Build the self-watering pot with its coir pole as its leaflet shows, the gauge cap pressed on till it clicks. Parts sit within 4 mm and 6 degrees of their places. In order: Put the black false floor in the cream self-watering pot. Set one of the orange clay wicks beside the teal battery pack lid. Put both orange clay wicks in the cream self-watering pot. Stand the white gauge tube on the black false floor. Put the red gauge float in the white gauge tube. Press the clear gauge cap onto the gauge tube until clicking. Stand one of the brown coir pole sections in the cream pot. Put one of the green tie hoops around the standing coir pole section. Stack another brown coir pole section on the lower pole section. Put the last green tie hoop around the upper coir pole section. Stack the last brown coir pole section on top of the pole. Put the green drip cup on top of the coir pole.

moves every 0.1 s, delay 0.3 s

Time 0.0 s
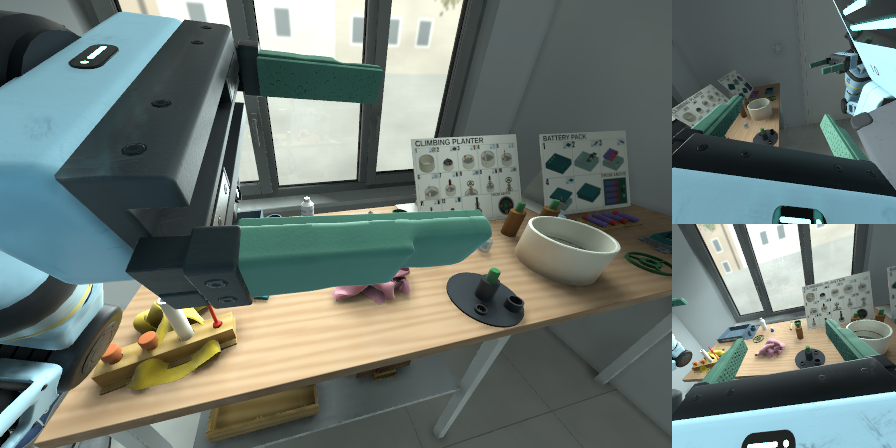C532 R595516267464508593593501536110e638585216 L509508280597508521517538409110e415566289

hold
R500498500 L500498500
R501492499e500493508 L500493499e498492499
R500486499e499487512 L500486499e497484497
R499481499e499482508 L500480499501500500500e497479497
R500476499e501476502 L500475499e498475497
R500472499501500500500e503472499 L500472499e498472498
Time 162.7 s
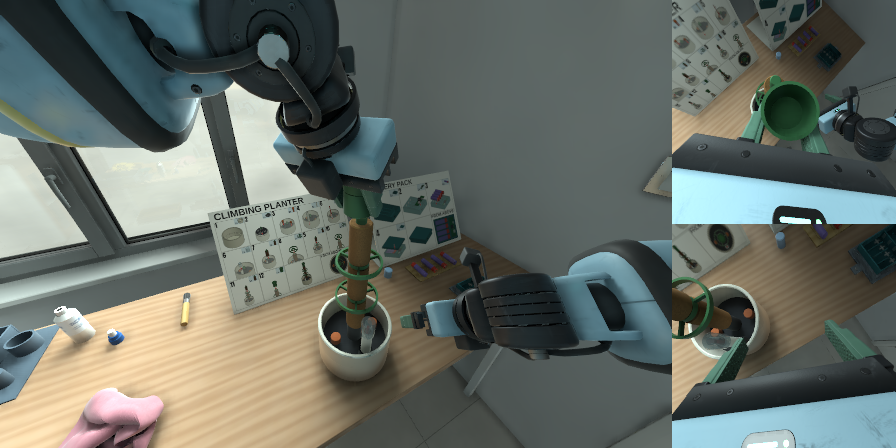C531 R546600320493583555599500513108e621531272 L507538322530582549585500448041e415504281

L502508513
L501508504
L500508500
L500508500
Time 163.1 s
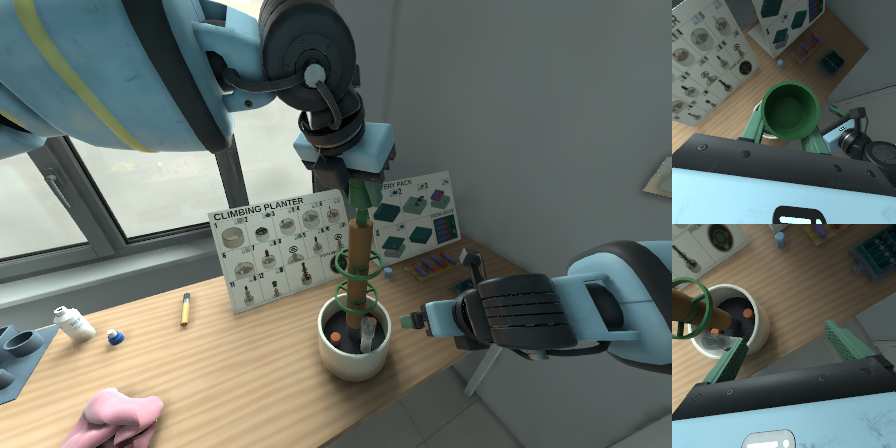C532 R546601320493584555599500513108e621531272 L509541334530582549585500448041e420507285

L500505500
hold
hold
L500507500
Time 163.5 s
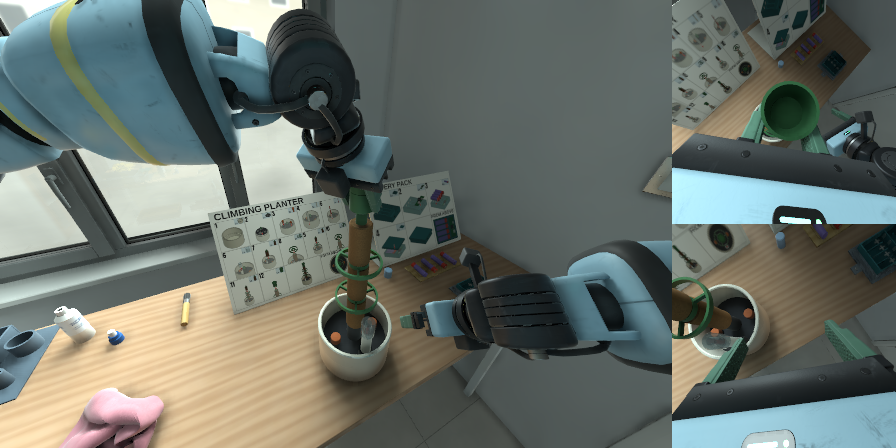C531 R546600320493583555599500513108e621531272 L509544336530582549585500448041e420509286

L500513500
L500513500
L500509500
L500505499
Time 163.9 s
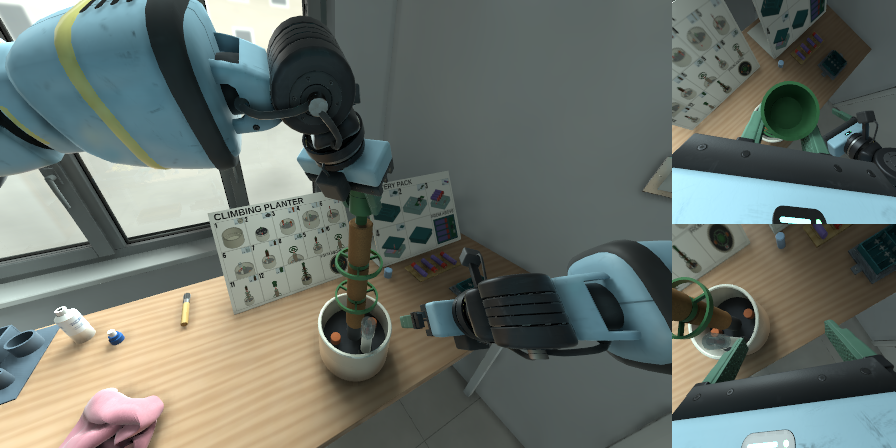C531 R546600320493583555599500513108e621531272 L509546336530582549585500448041e420510286

hold
hold
hold
L500500501500500500517
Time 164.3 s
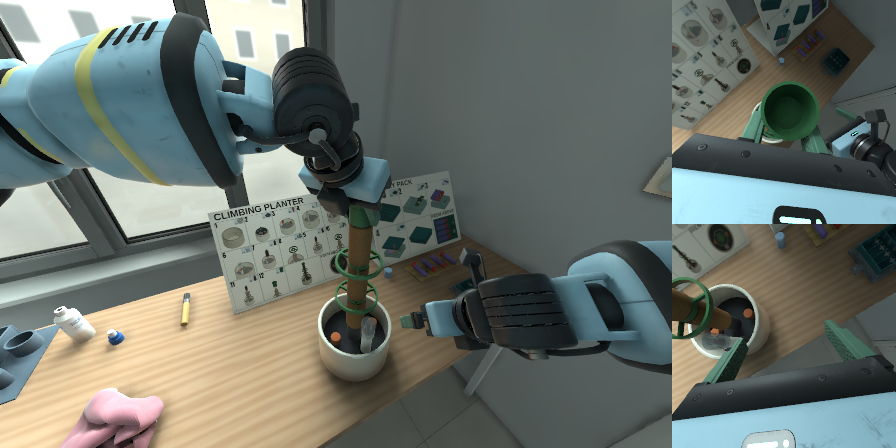C532 R546600320493583555599500513108e621531272 L509550335530582549585500448041e419512287

hold
hold
hold
L498496497
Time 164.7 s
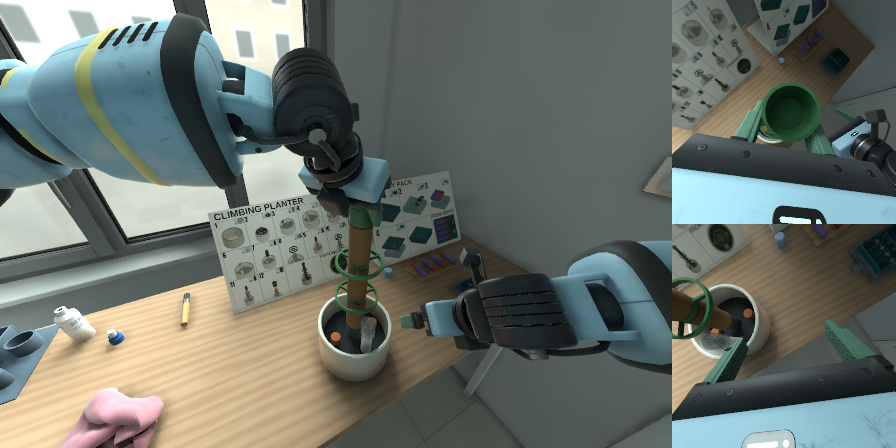C532 R546600320493583555599500513108e621531272 L509550336530582549585500448057e419512287

L496489493
L492480488
L488472483e488485487
L478474481e479486484
L464484483499499500500
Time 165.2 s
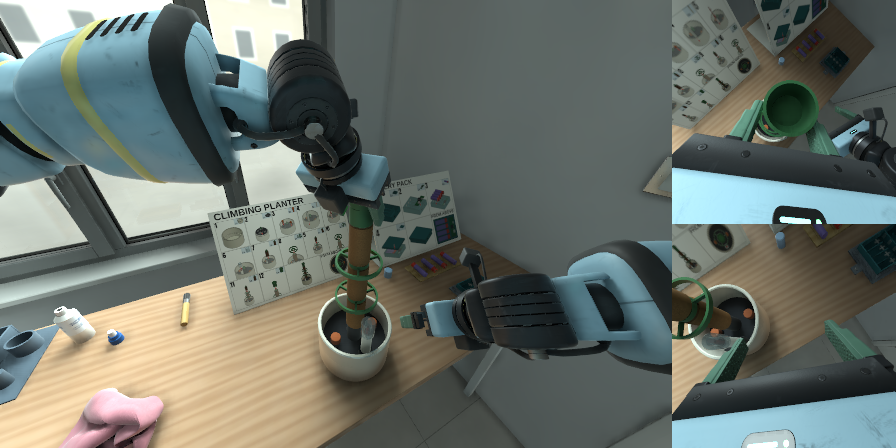C532 R546601320493584555599500513108e621531272 L509549335530582549585500448058e418511286

L451495487499498500500
L443505491499497500500
L440510492499496501500
L441511493499496501500e454515475
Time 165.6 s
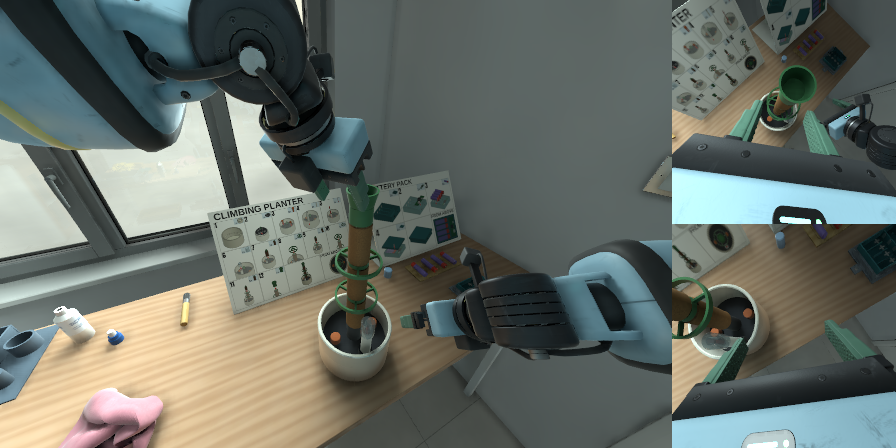C531 R546600320493583555599500513108e621531272 L498538326530582549586500449058e408506280

L444511493499496501500e457516473
L447511493499497501500e461519473
L457509495499498501500
L470506497499498500500
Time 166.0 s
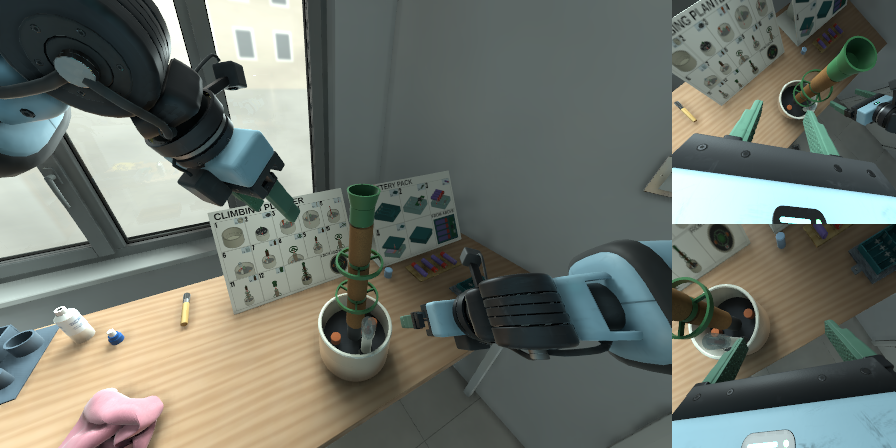C532 R546600320493583555599500513108e622531272 L473541322527582550588499453058e387512270

L484503498
L494501500
hold
hold
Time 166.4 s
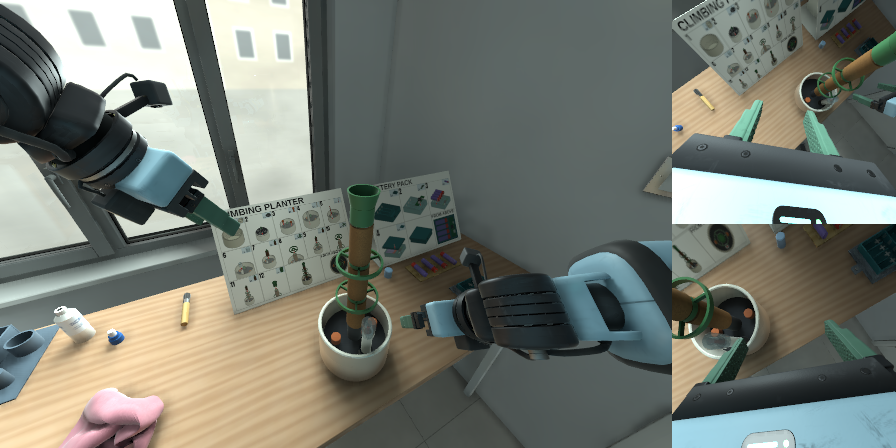C531 R546600320493583555599500513108e622531272 L454545320525583550590499457058e374520260

hold
R508498505
R517495510
R528491516
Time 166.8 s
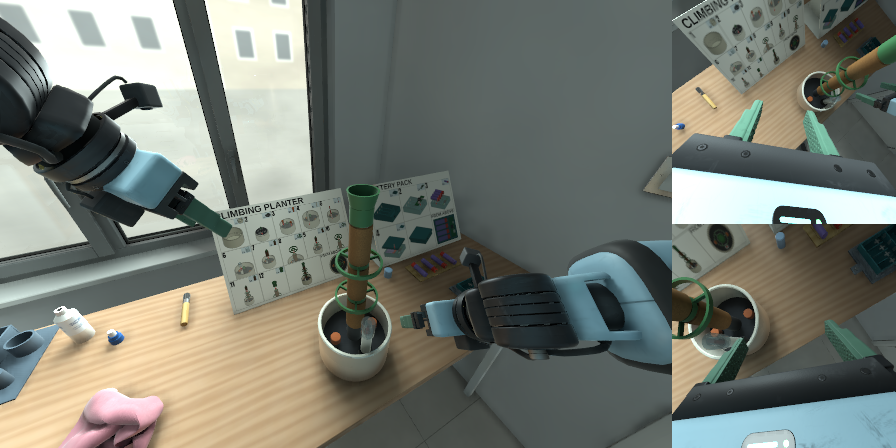C532 R546600320493583555599500513108e621531272 L452545319525583550590499457058e372520259

R537489521e521503474
R542489524e520502473
R540488524e516502477
R530491518
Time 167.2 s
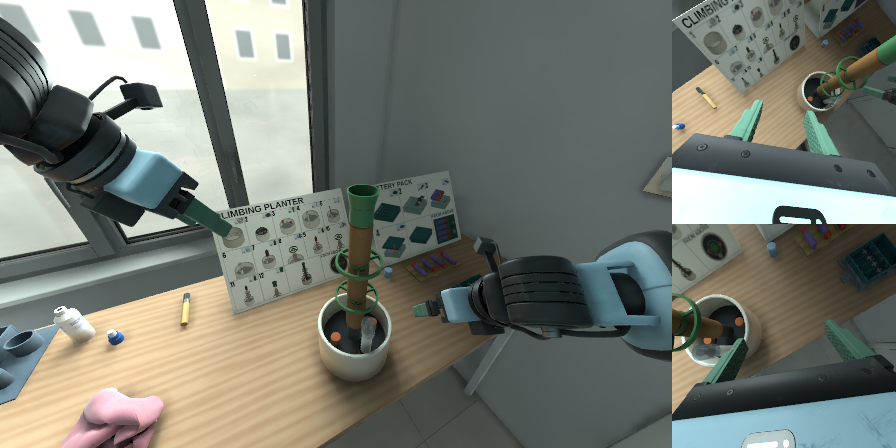C532 R555597326493584555599500513108e626532267 L452545319525583550590499457058e372520259

R520494511
R510497506
hold
R500500500
